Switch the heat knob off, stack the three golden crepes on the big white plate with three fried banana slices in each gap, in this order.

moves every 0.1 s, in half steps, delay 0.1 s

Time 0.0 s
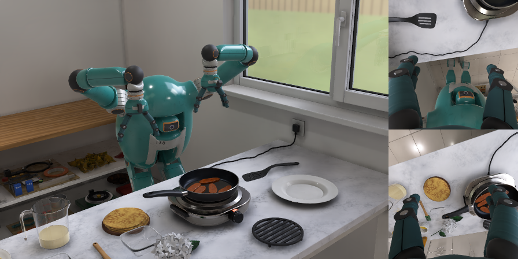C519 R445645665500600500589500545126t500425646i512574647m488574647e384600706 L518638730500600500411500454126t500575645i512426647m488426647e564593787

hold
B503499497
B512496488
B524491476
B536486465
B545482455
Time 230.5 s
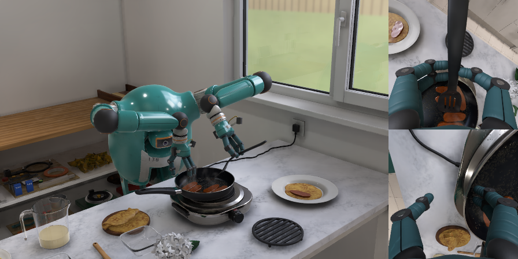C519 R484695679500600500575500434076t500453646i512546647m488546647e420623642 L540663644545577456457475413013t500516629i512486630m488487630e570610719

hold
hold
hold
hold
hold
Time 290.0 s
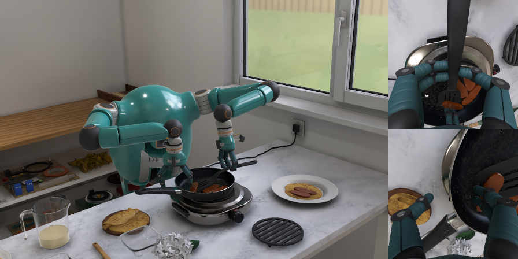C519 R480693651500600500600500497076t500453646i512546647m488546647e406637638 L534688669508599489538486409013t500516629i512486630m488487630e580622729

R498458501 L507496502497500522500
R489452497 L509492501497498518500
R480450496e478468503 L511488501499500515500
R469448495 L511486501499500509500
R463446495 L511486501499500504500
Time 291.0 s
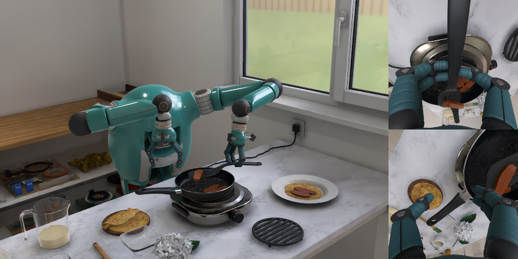C519 R470668650500600500600500497076t500453646i512546647m488546647e398625640 L538683670487598486540492409013t500516629i512486630m488487630e585623741

hold
R500500500
hold
hold
hold
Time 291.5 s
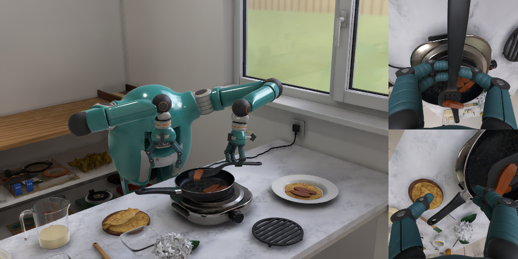C519 R470668650500600500600500497076t500453646i512546647m488546647e398625640 L538683670487598486540492409013t500516629i512486630m488487630e585623741

hold
hold
hold
hold
hold
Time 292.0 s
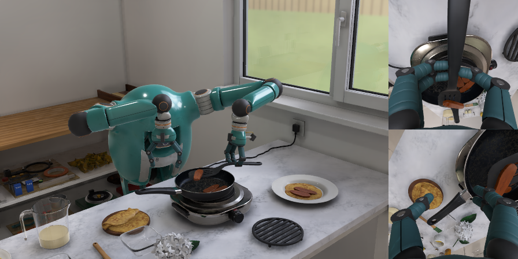C519 R470669650500600500600500497076t500453646i512546647m488546647e398625640 L538683670487598486540492409013t500516629i512486630m488487630e585623741

hold
hold
hold
hold
hold
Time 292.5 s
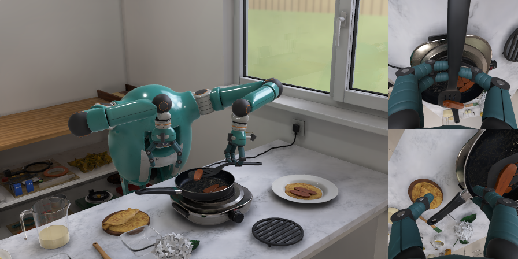C519 R470669650500600500600500497076t500453646i512546647m488546647e398625640 L538683670487598486540492409013t500516629i512486630m488487630e585623741

hold
hold
hold
hold
hold
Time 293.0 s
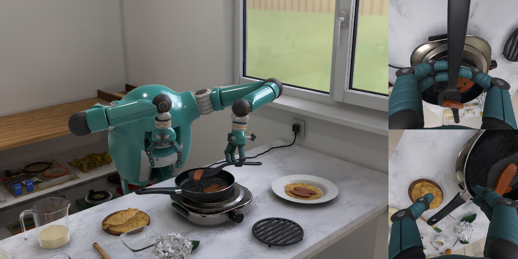C519 R470669650500600500600500497076t500453646i512546647m488546647e398625640 L538683670487598486540492409013t500516629i512486630m488487630e585623741

hold
hold
hold
hold
hold
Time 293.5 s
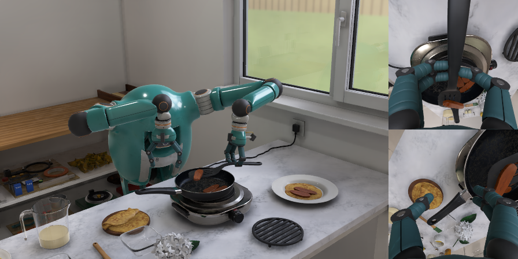C519 R470669650500600500600500497076t500453646i512546647m488546647e398625640 L538683670487598486540492409013t500516629i512486630m488487630e585623741

hold
hold
hold
hold
hold
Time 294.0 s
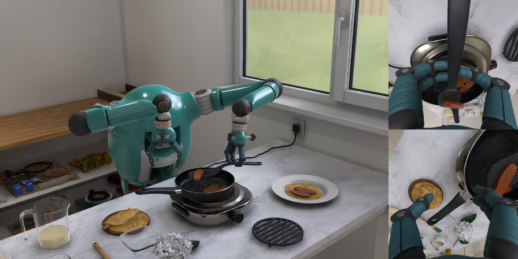C519 R470669650500600500600500497076t500453646i512546647m488546647e398625640 L538683670487598486540492409013t500516629i512486630m488487630e585623741

hold
hold
hold
hold
hold
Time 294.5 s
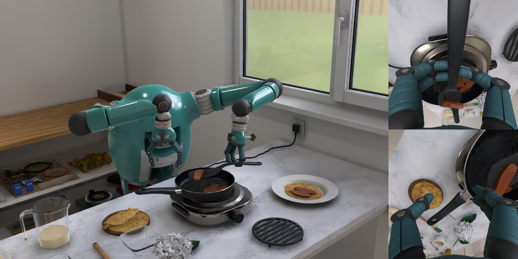C519 R470669650500600500600500497076t500453646i512546647m488546647e398625640 L538683670487598486540492409013t500516629i512486630m488487630e585623741

hold
L520500517501492502500
L540500533501486502500
L560500550500480500500
L570502559500476500500
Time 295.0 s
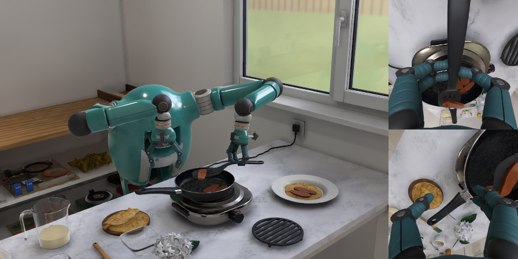C519 R470669650500600500600500497076t500453646i512546647m488546647e398625640 L544683674488598485546492412013t500516629i512486630m488487630e588623751

L577500563500472500500
L580500564501472502500
L580500566501472502500
L580502566500472500500
L580504566500472500500
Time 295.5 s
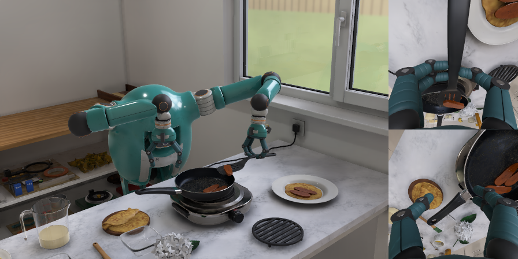C519 R470669650500600500600500497076t500453646i512546647m488546647e398625640 L565684692491598482568493427013t500516629i512486630m488487630e587621777

L580506566500472500500
L582510564500472500500
L582514564500472500500e477498564
L580518558500474500500e479502553
L577522555500476500500
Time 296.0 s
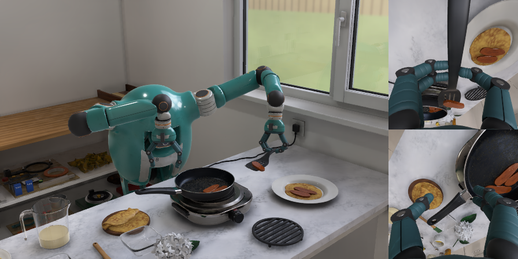C519 R470669650500600500600500497076t500453646i512546647m488546647e398625640 L587686709496598480584493447013t500516629i512486630m488487630e581619796

L572528552502478499500
L569530549502478499500
L569536545499480498500
L566542542499482498500
L566546542502482499500
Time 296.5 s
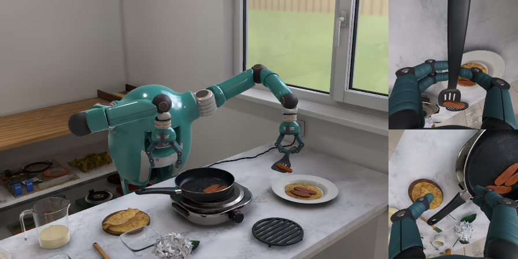C519 R470668650500600500600500497076t500453646i512546647m488546647e398625640 L607695723500598480593493465013t500516629i512486630m488487630e578618801

L565546540502482499500e505508496
L557542534503484497500
L547534527506488494500
L526524515516492491500
L509512501525496486500
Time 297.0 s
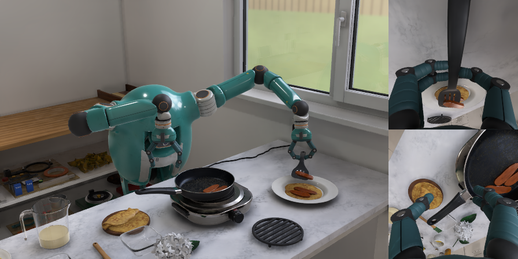C519 R470668650500600500600500497076t500453646i512546647m488546647e398625640 L622706732505599485597491478013t500516629i512486630m488487630e581620798

L498494492530500484500
L494480489532500483500
L494472487528500483500
L494472489525500486500
L496472495522500489500
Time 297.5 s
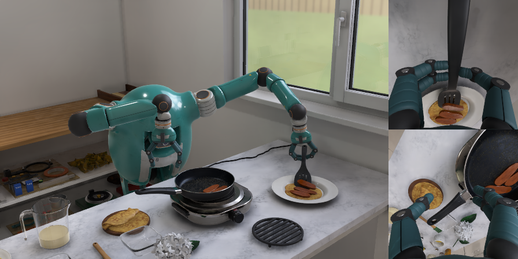C519 R470669650500600500600500497076t500453646i512546647m488546647e398625640 L621702731520597511595483475013t500516629i512486630m488487630e585621789

L500472500520500489500
L505476509516500491500
L509480516513500494500
L512478523511500494500
L512470525507500496500
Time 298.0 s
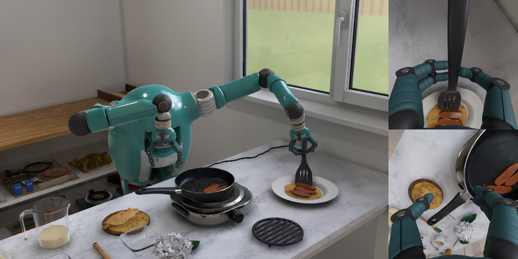C519 R470669650500600500600500497076t500453646i512546647m488546647e398625640 L622696732528593525594480472013t500516629i512486630m488487630e585621786

L512458523500500500500
L511446520493500504500
L507442517489500506500
L507448515489500506500
L505468509493500504500
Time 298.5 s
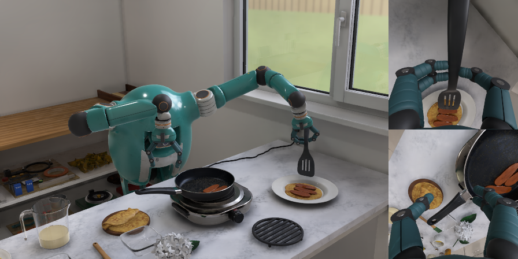C519 R470669650500600500600500497076t500453646i512546647m488546647e398625640 L626683738527594522594480473013t500516629i512486630m488487630e582618795

hold
hold
hold
hold
hold
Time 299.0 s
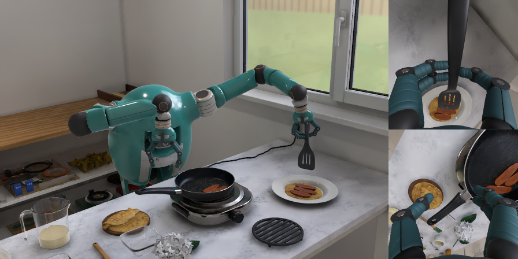C519 R470669650500600500600500497076t500453646i512546647m488546647e398625640 L626680739525595521594481473013t500516629i512486630m488487630e581618795

hold
hold
hold
hold
hold
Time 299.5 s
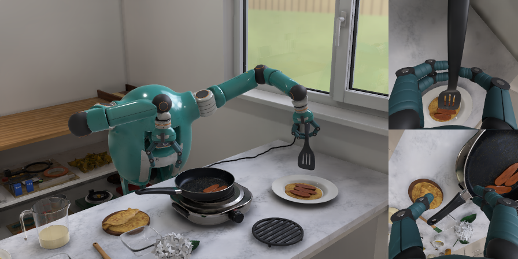C519 R470669650500600500600500497076t500453646i512546647m488546647e398625640 L626680739525595521594481473013t500516629i512486630m488487630e581618795

hold
hold
hold
hold
hold
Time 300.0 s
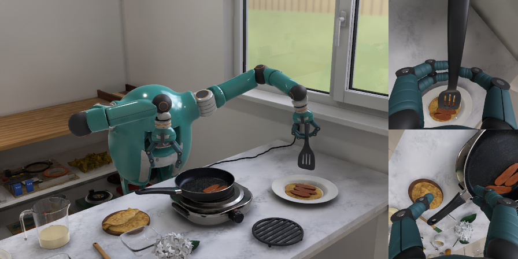C519 R470669650500600500600500497076t500453646i512546647m488546647e398625640 L626680739525595521594481473013t500516629i512486630m488487630e581618795

hold
hold
hold
hold
hold
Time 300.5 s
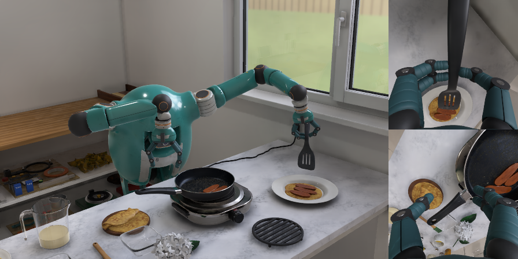C519 R470669650500600500600500497076t500453646i512546647m488546647e398625640 L626680739525595521594481473013t500516629i512486630m488487630e581618795

hold
hold
hold
hold
hold
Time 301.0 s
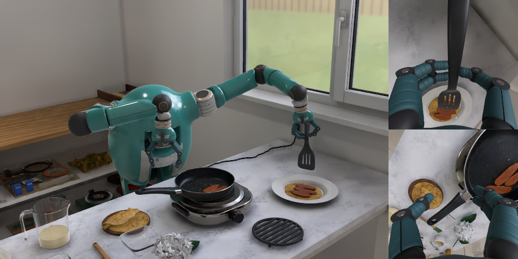C519 R470669650500600500600500497076t500453646i512546647m488546647e398625640 L626680739525595521594481473013t500516629i512486630m488487630e581618795

hold
hold
hold
hold
hold
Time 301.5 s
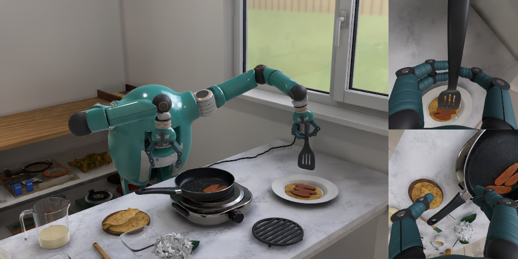C519 R470669650500600500600500497076t500453646i512546647m488546647e398625640 L626680739525595521594481473013t500516629i512486630m488487630e581618795

hold
hold
hold
hold
hold
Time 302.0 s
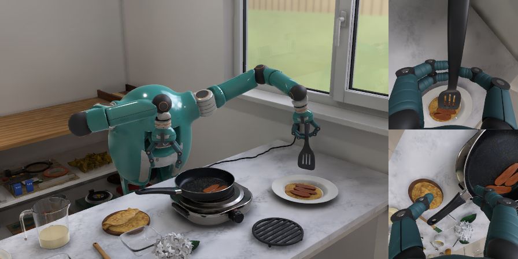C519 R470669650500600500600500497076t500453646i512546647m488546647e398625640 L626680739525595521594481473013t500516629i512486630m488487630e581618795

hold
hold
hold
hold
hold
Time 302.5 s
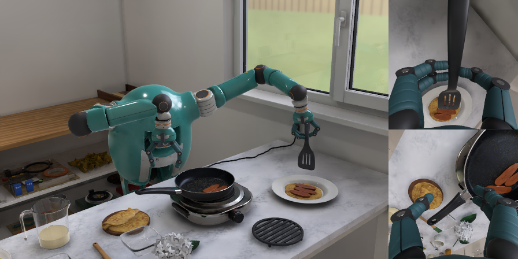C519 R470669650500600500600500497076t500453646i512546647m488546647e398625640 L626680739525595521594481473013t500516629i512486630m488487630e581618795

R491498497500512500500 L493492485500506500500
R479498494500526500500 L486484471499514503500
R470496491500538500500 L481478460499520504500
R465496488500544500500 L477474455501522504500
R460496486500552500500e455486510 L474472447501526504500e506500485
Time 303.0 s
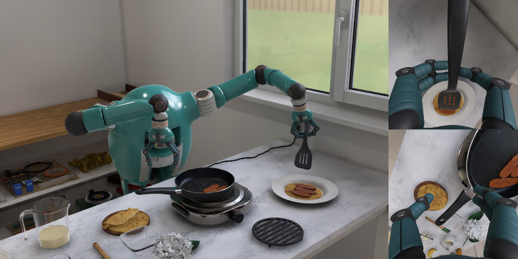C519 R466668648500600500597500476076t500453646i512546647m488546647e392624641 L623677733525595518591483463013t500516629i512486630m488487630e583619792

R457494484500558500500 L471472442499530504500t500486492m500513493e512508473
R452492482498562501500 L467472437499532504500
R447494479499566498500 L464470430499534504500
R444496476499572498500 L461472426500536506500
R444496476498576501500 L458472423500538506500
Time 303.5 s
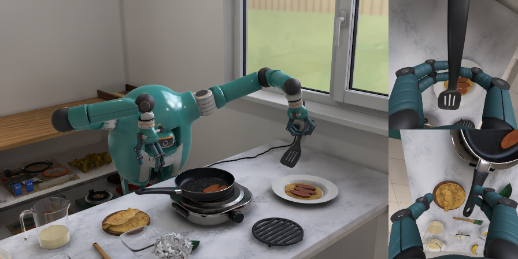C519 R454666644501600499573499431076t500453646i512546647m488546647e380622644 L615670717526596511579486441013t500516629i512486630m488487630e586620784

R443496474498580501500 L455472420500540506500
R445496472497582499500e450486527 L453474419499542504500
R445498472497586499500 L449476415499544504500
R446500471496588501500 L447478414500544506500
R450504470497588503500 L444480413501544508500e497494427
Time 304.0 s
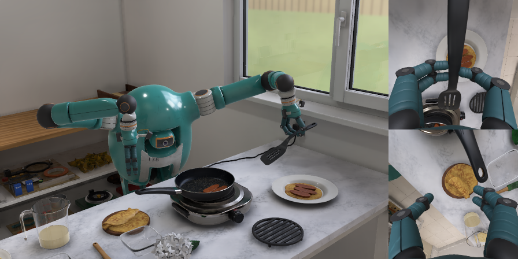C519 R439665637501600497506497400076t500453646i512546647m488546647e366619651 L603663695523597502552489415013t500516629i512486630m488487630e588620768

R454506469496590501500 L442482414498546507500
R458510469495592504500 L441484414498546507500
R463512470495592504500 L437488417500546506500
R472514471496592506500 L435488418500546506500
R474516473497592505500e504498499 L434490420498546507500
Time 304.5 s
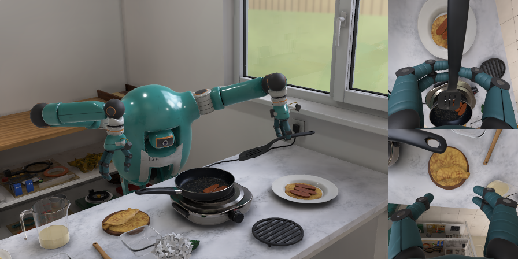C519 R427667628495600495429493430076t500453646i512546647m488546647e359620654 L587658672515599494512492401013t500516629i512486630m488487630e586620747

R481520473498590507500e507498496 L434492425498546507500
R484522476498588507500e512502492 L431494430498544507500
R489526478499586509500 L430496432500544506500
R493528479499584509500 L431498436500542506500
R496528480500582506500 L433496442500540506500e464498442
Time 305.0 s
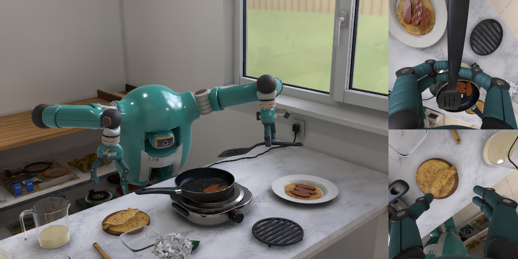C519 R421673622487599501401487506076t500453646i512546647m488546647e362621653 L568657651505599489470491405013t500516629i512486630m488487630e579620728

R499530484502578506500 L433498448500540506500e463498445
R500530487504574507500 L432500453497538505500e465500450
R501532489504570507500 L435500456497534505500e464500455
R503530491504566505500 L439500461499532504500
R502528493503558503500 L443500466499530504500
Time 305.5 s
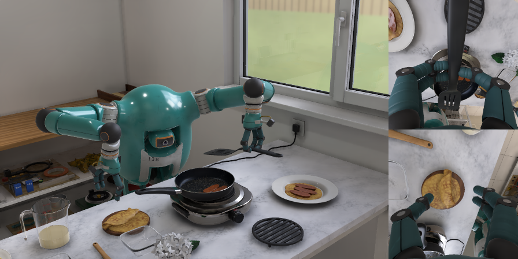C519 R421682618486598515435479573076t500453646i512546647m488546647e367624649 L548656636494599489437488423013t500516629i512486630m488487630e567620711

R503526495503538503500 L447500473499526504500
R503524495503520503500 L453502478499524504500
R503520497505508503500 L460500479499520504500
R502516499 L465500484499516503500
R502510499 L480500492
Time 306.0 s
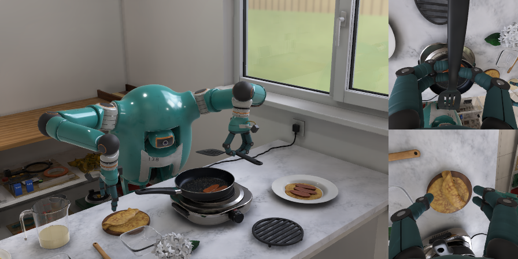C519 R422688616488597522456475586076t500453646i512546647m488546647e368627647 L535657630489599491423485438013t500516629i512486630m488487630e560621704

L493500498500504500500
hold
hold
R504528511497496499500
R509556522495492497500
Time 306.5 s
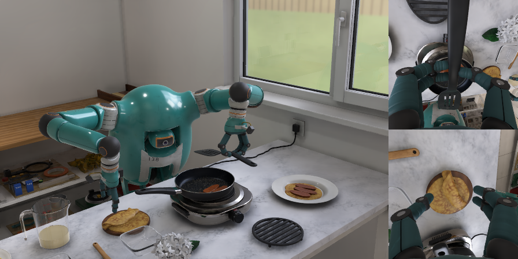C519 R422689616488597523456475586076t500453646i512546647m488546647e369627647 L533657629488599491420485442013t500516629i512486630m488487630e559621703

R510566524494492496500
R508560518495494497500e496514499
R504554511e501512497
R500546506
R499526503499500498500 Lt500485490i500512494m500512493
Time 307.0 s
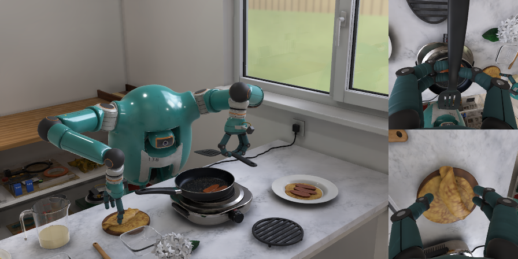C519 R424705621489598518451479584076t500453646i512546647m488546647e367632647 L533657629488599491420485442013t500516629i512486630m488487630e559621703

hold
R500500500
hold
hold
R496504508
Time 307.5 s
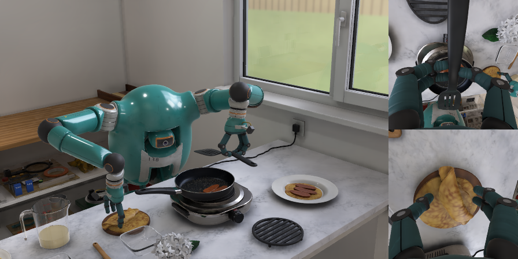C519 R424708621490598518450479584076t500453646i512546647m488546647e367633647 L533657629488599491420485442013t500516629i512486630m488487630e559621703

R492506515t500502500i500498500m500498500
R494506513t500503500m500497500
Rt500502500m500498500
Rt500503500i500498500m500497500
R500500500t500502497i500498497m500498497
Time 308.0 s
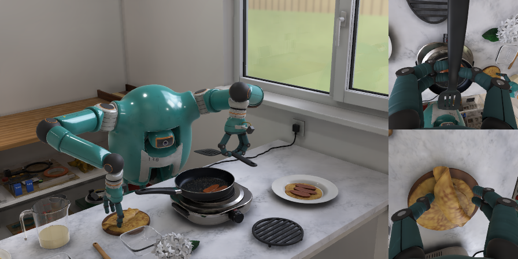C519 R423709624489598518450479584072t500455646i512544647m488544647e366633648 L533657629488599491420485442013t500516629i512486630m488487630e559621703

R500502500t500503500i500498500m500497500
R500504500t500502497i500498496m500498496
R500506500t500502500i500499500m500499500
R500506500t500505500i500497500m500497500
R498506501t500502495i500498495m500498495
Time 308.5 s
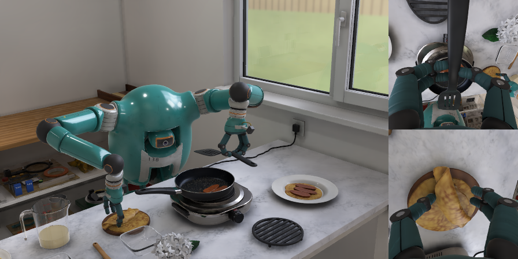C519 R423710624490598518450479584065t500458643i512541644m488540644e366633648 L533657629488599491420485442013t500516629i512486630m488487630e559621703

R499506503t500501499i500499499m500499499
R499508503t500498497i500500496m500500496
R499506503t500502494i500497493m500497493
R499506503m500497493
R497508503t500503495i500496493m500497493
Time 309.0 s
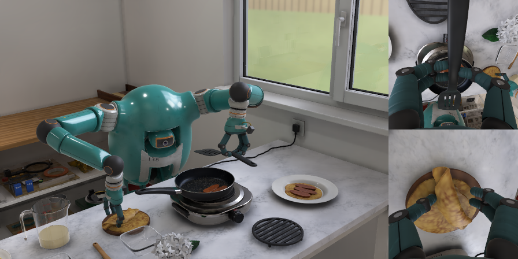C519 R423712624490598518450480584057t500461638i512536638m488536638e365634648 L533657629488599491420485442013t500516629i512486630m488487630e559621703

R499508503t500502497i500497496m500498496
R499506503i500496496m500496496
Rt500502497
R498502501t500503496
R500502500t500504497i500501500m500501500
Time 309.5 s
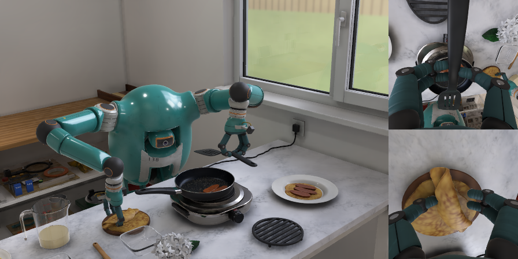C519 R422713624489598518450479584050t500464633i512531631m488531631e365634648 L533657629488599491420485442013t500516629i512486630m488487630e559621703

Rt500502500i500498499m500498499
R500500500t500501500i500500499m500500499
Ri500498499m500498499
Rt500501498i500501500m500501500
hold
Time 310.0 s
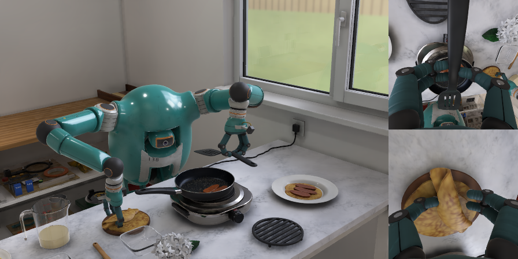C519 R422714625490598518450479584046t500467630i512530630m488530630e365635648 L533657629488599491420485442013t500516629i512486630m488487630e559621703

hold
hold
hold
Rt500501500
hold
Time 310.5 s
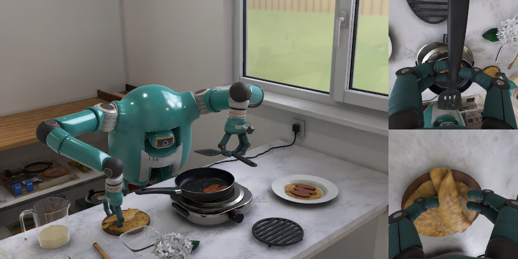C519 R422714625490598518450479584046t500468629i512531630m488531630e365635648 L533657629488599491420485442013t500516629i512486630m488487630e559621703

hold
hold
hold
hold
hold
